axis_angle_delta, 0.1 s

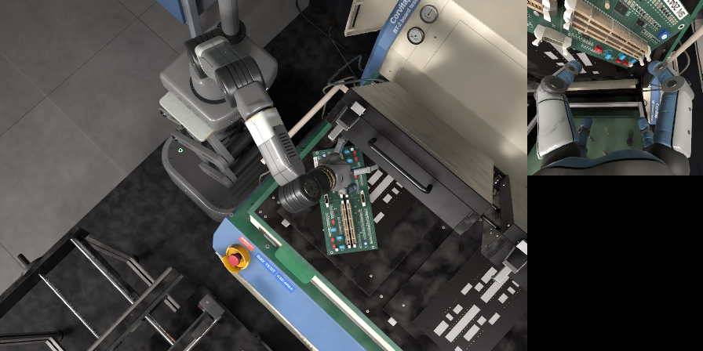R 484 19 514, 8 78 -62, -64 52 57, 113, tips 0 -64 123, 63 0 123, 0 63 123, -63 0 123. Camera 583 -391 1658, -19 20 -96, 73 69 0

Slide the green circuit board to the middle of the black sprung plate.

position: 0.0 0.1 -0.5; rotation: 0.02 0.16 -0.99 0.3; gripper: 11.3; thumb: 0.0 0.0 0.0; index: 0.0 0.0 0.0; middle: 0.0 0.0 0.0; ring: 0.0 0.0 0.0
